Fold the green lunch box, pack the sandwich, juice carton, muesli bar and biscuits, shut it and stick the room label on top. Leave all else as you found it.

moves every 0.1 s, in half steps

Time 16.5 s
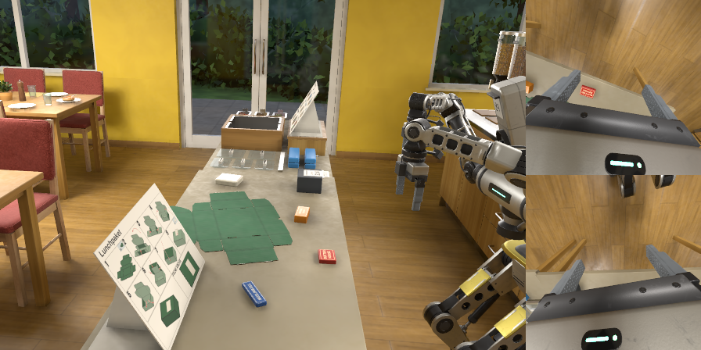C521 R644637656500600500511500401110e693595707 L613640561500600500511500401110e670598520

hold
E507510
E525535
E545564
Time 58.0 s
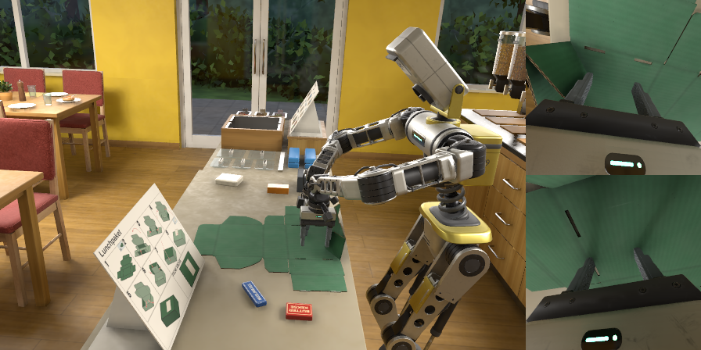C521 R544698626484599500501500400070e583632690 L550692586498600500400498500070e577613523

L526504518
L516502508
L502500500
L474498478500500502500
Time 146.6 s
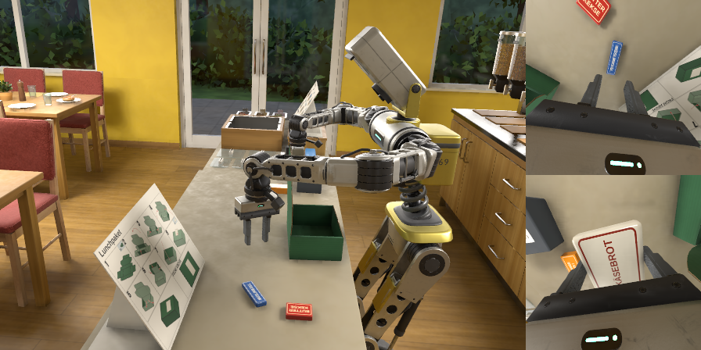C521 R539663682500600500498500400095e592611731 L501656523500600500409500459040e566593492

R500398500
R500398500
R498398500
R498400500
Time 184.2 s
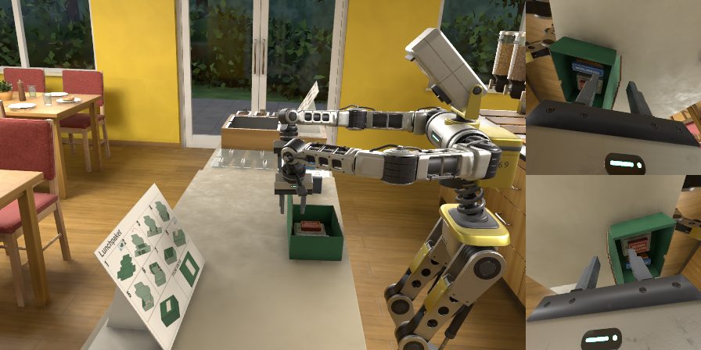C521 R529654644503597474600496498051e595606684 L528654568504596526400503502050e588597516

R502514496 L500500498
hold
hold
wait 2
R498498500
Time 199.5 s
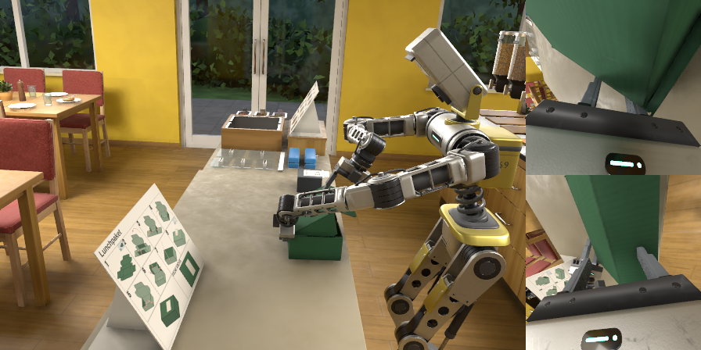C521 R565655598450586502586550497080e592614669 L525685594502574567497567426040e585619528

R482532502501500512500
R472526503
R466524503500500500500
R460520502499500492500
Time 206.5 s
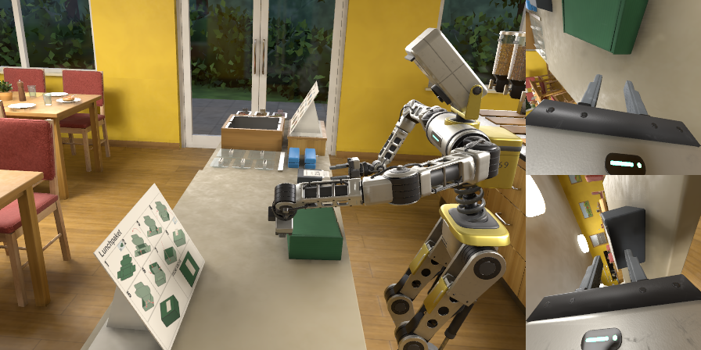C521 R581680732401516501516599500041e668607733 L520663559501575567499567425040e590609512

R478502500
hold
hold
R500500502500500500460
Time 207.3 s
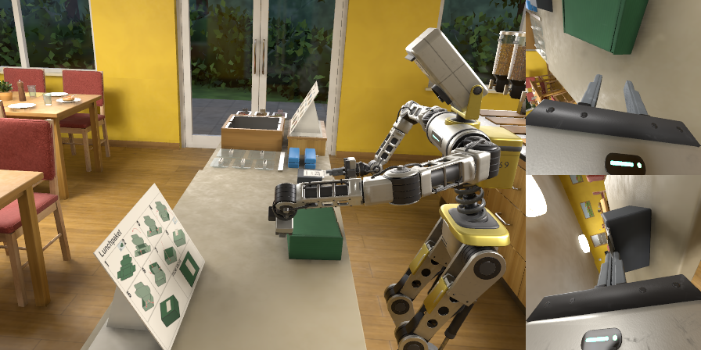C521 R578679732401514501514599500000e666608733 L520663559501575567499567426040e590609512

hold
R502484500 L511498535488500501500
R504456500 L523494570474500500500e496458500
R510426497 L530490582468500501500
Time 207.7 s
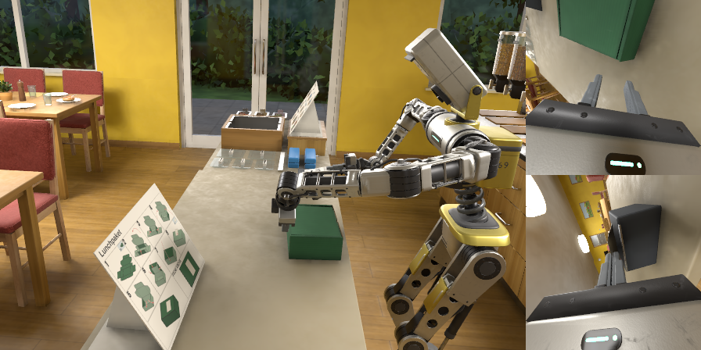C521 R578673732401516501516599500000e671605733 L524662569501582557499557418040e590605512

R513416491 L530490580468500501500
R504436461 L528492580468500501500
R494466432500498500500 L528492580468500501500e476454561
R486488413 L528490580468500499500e479452572
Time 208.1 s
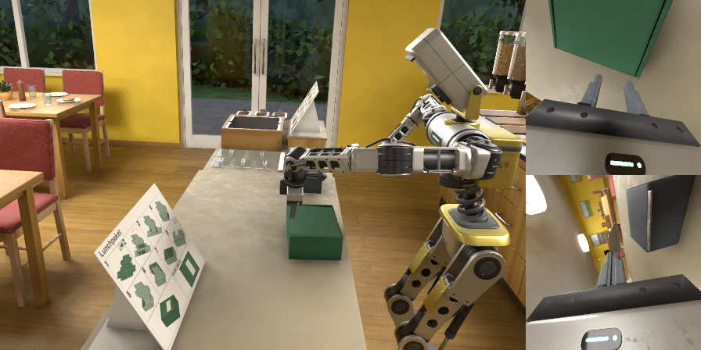C521 R579661722401516501516599500000e682600732 L530660586500594535498535406040e586595521

R481498403500498498500 L527490578468500499500e480458584
R480502399500496498500 L527490578468500501500
R482502397 L528488580468500501500
R482502399 L528488580468500501500
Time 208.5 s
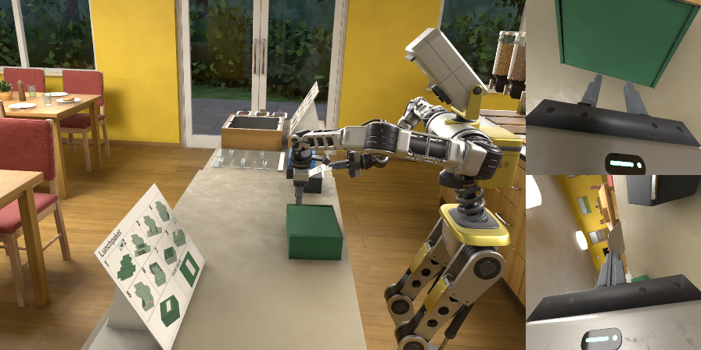C521 R575662700401517499517599500000e673604733 L536658604500599511498511401040e582587542

R480500399500498498500 L527490574472500501500
R480500399 L516494545482500500500
R482500399500498498500 L505498514
R482500397 L500500500
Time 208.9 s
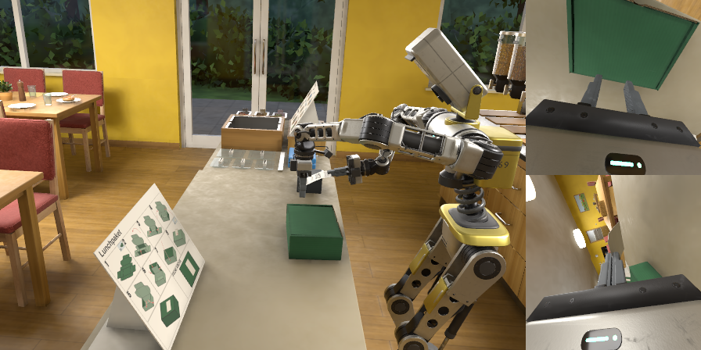C521 R570661677402518498518598500000e657612733 L539657612500600499499499400040e582586557

R480500399502498500500e399544471
R480500399
R480500399500498498500
R482502399
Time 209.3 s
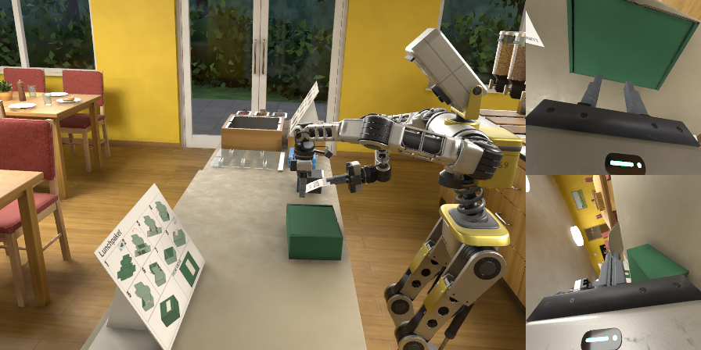C521 R566662655402519497519598501000e635622724 L539657612500600500498500400040e582586556

R482500399500498500500e413546432
R482500399500496500500e419538425
R480500399e428536420
R480500399500498498500e438536414
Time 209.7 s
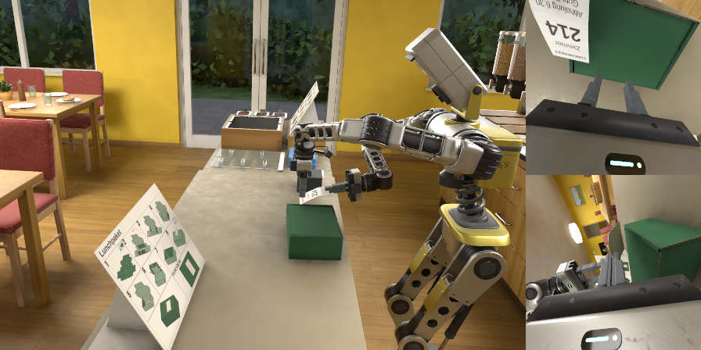C521 R562662633402519495519598501000e617632708 L539657612500600500498500400040e582586556

R482500399e445532411
R482500399500498498500e453528410
R485500405e462522415
R491500443
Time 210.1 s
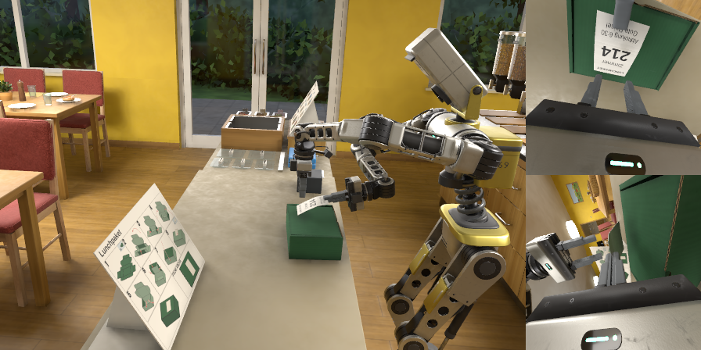C521 R559662612402521494521598501000e607638688 L539657612500600500498500400040e582586556

R496498482
R500500500
R502500500500498500500
R500504500 L500504498
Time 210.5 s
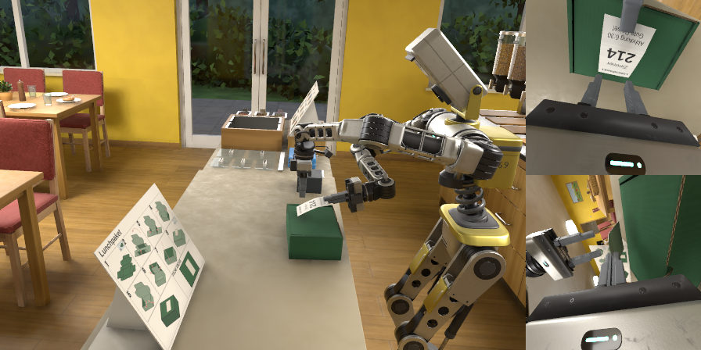C521 R559662611402521494521598502000e606638686 L539657612500600500498500400040e582586556

R498518502 L500524500500502500500e500504504
R498534502 L502546500
R502536500 L502554500
R506532497 L502554500
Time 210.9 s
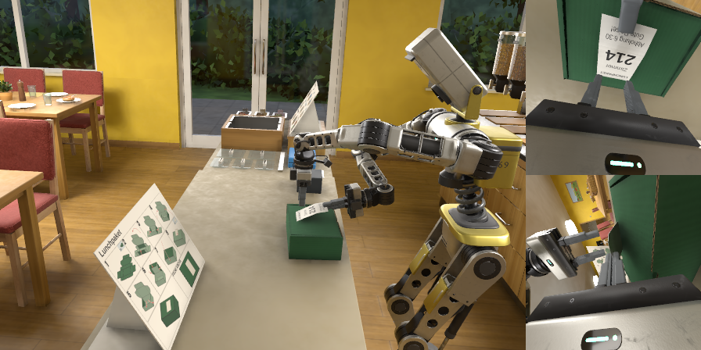C521 R559668611402521494521598502000e607641685 L539666612500600500497500400040e582590557

R508530499 L500554500
R508528499 L500554500
R504516500 L500546500
R502506500 L500536500
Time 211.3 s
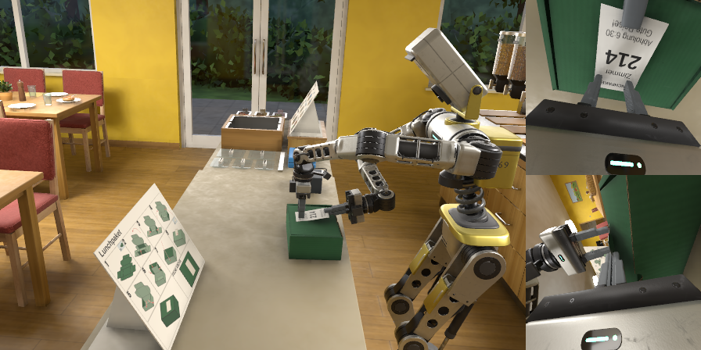C521 R560673611402521494521598502000e609643684 L539677612500600500497500400040e581597558

L498520500
hold
hold
R500500500500502500513
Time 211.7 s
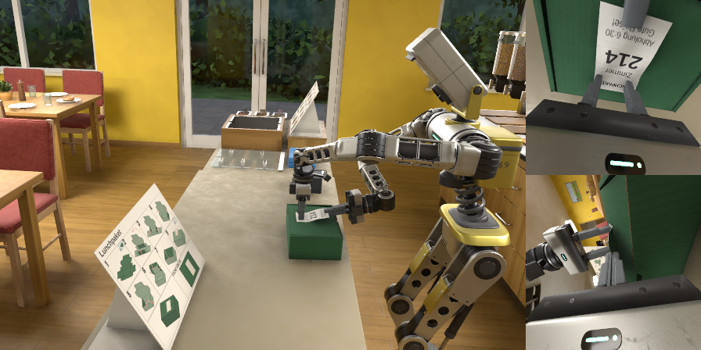C521 R560673611402521494521598502001e609643684 L539678612500600500497500400040e581598559

hold
hold
hold
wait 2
R512496503
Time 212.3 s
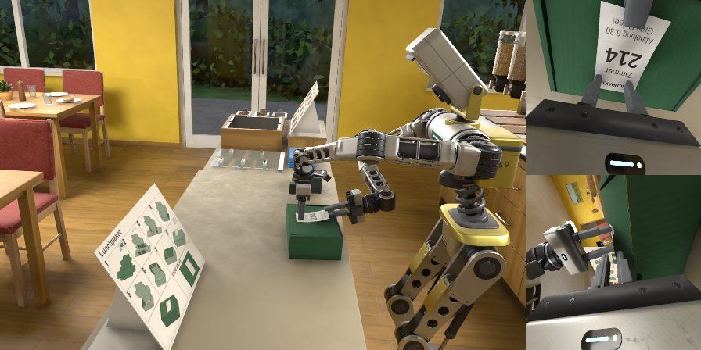C521 R560673611402521494521598501013e609644684 L539678612500600500497500400040e581598559

R536490503e502502504
R555486505e504506504 L500498500
R557484505e508510503 L500478500e504480498
R545482528500504496500e510500519 L522470500e501464486
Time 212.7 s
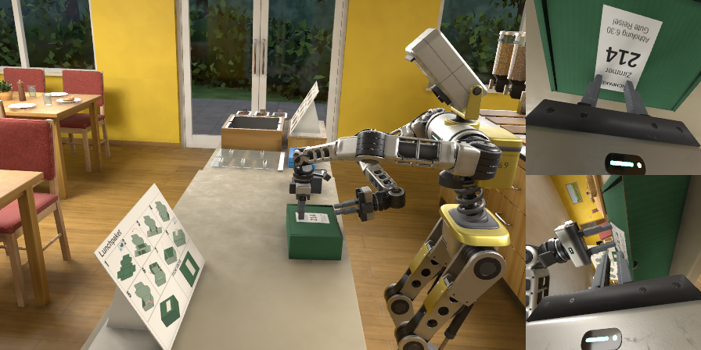C521 R569671612402521494521598501013e610645685 L539677612500600500497500400040e581596559

R526474564499510488500 L560480498e501456472
R511470589498514484500 L566506498
R503470600498514482500 L534530499
R502470604498516482500 L508534499
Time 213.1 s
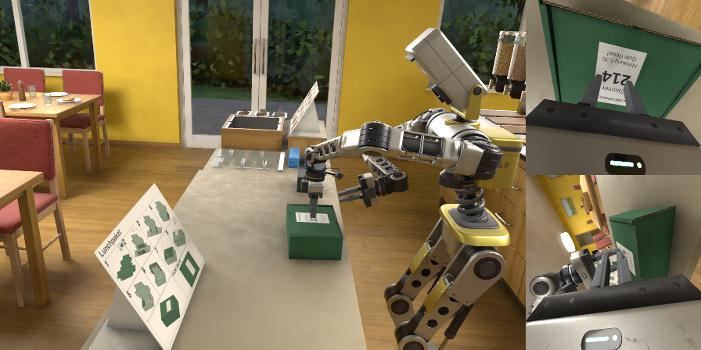C521 R574664630405532502531595498013e615639699 L550677612500600500497500400040e581591554

R504468604498516482500e540446583 L500520500
R503474578497512486500e532450561 L500496500
R499490536e517476527 L500476500
Re504498504 L520468500
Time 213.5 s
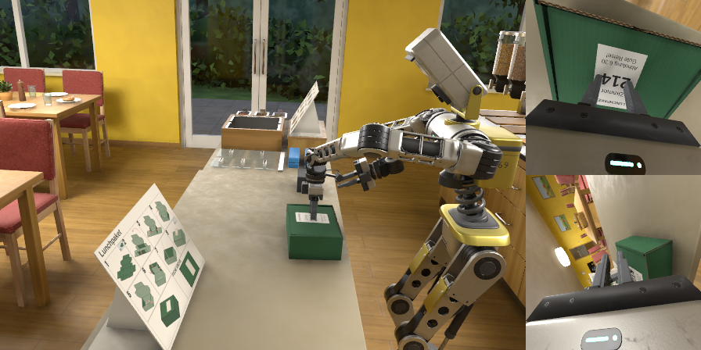C521 R575659646409541509540591493013e622630713 L550676612500600500497500400040e581591554

L560482498
L566508498
R500500500 L534532499
L508534499e499510506
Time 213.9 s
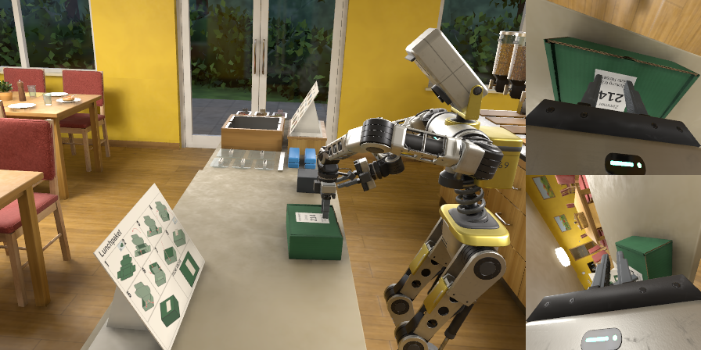C521 R575659646409541509540591493013e622631713 L560677611500600500497500400040e582588551

L500520500
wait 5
R498500500
hold
hold
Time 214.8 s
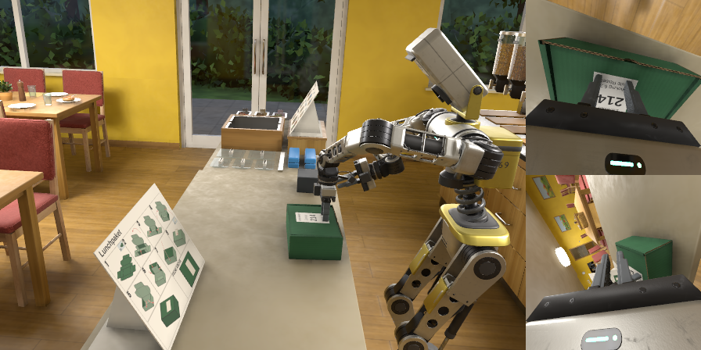C521 R575659646409541509540591494013e622630712 L560678611500600500498500400040e582588552

R498502500500502500537 L503474488
L509444469
L519440442
L528456417e520454418
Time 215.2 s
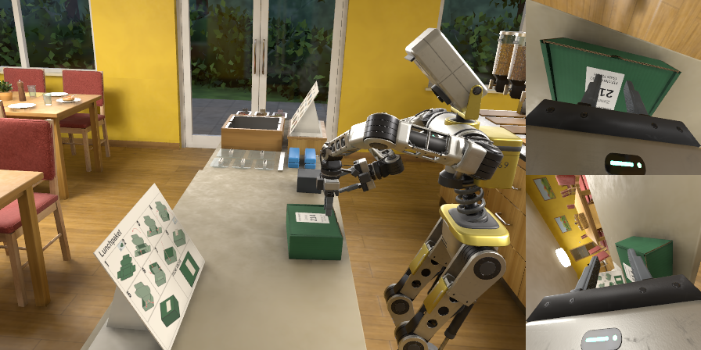C521 R574659646409540510540591493050e621631712 L563670604500600500498500400040e583581543

L529464407e528456411
L529466407e534464410
L529466407e539484400
L529466405e544500395
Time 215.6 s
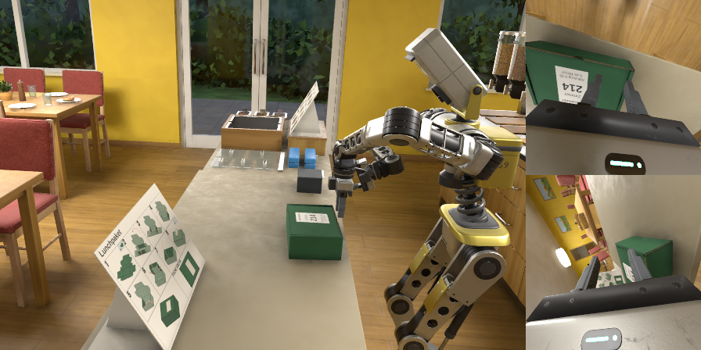C521 R574659646409541510540591493050e621631712 L569662584500600500498500400040e590574523

L529466405e552504397
L531466407e559516398
L531466407e567520403
R500500500 L526468411
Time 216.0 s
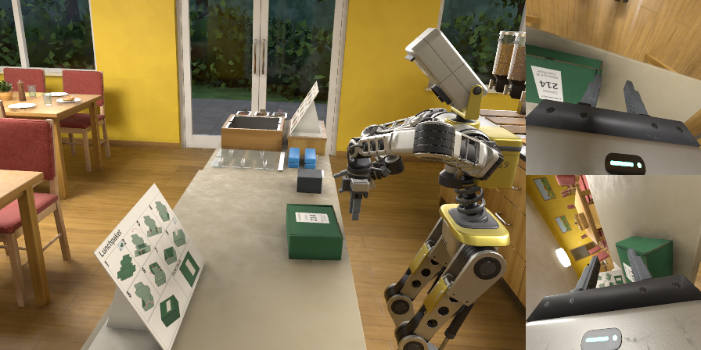C521 R574659646409541510540591493050e621631712 L576654563500600501498501400040e604577500

L517482444
hold
hold
hold
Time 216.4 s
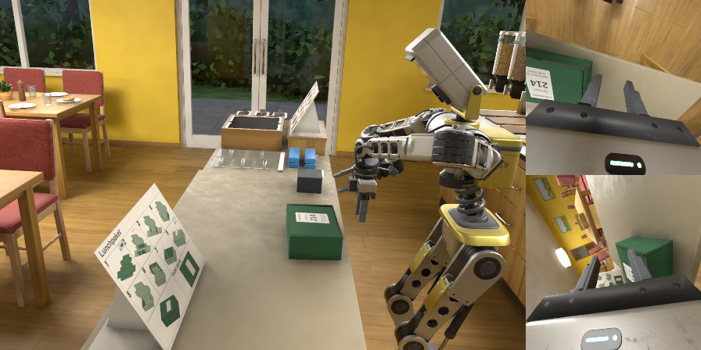C521 R574659646409541510540591493050e621631712 L578652556500600500497500400040e610578494

hold
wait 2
R502500500
hold
hold
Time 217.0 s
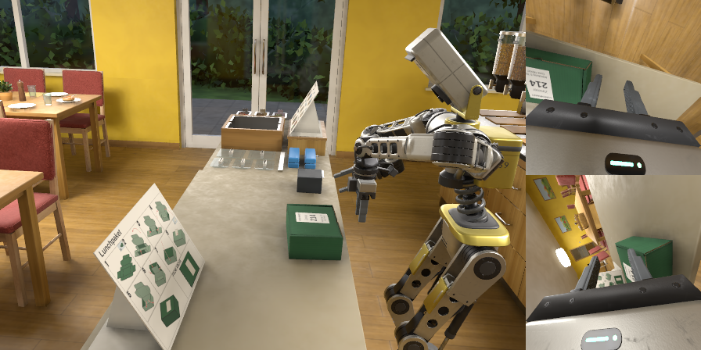C521 R575659646409540510540591493050e621631712 L578652556500600500497500400040e609578494

hold
hold
hold
hold
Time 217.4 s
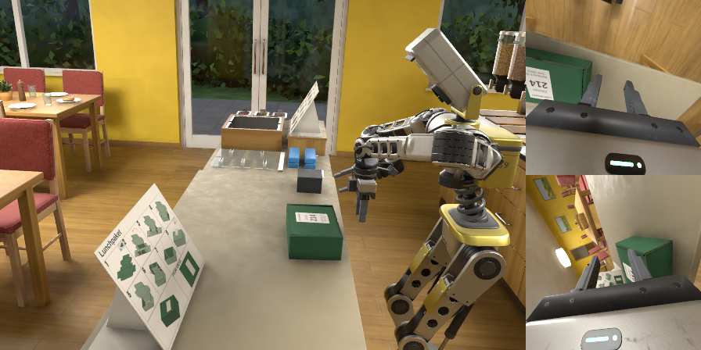C521 R575659646409541510540591493050e621631712 L578652556500600500497500400040e609578494

hold
hold
hold
hold
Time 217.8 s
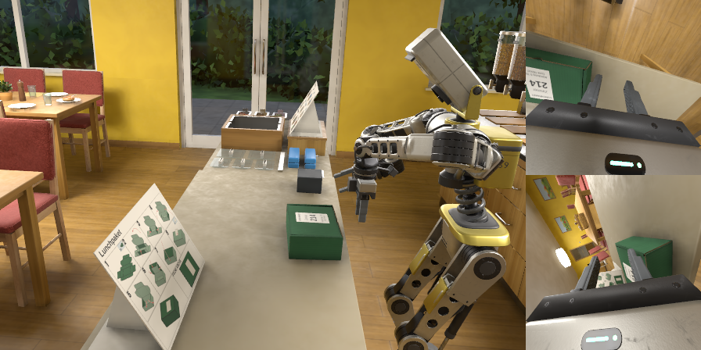C521 R575659646409541510540591493050e621631712 L578652556500600500497500400040e609578494

done
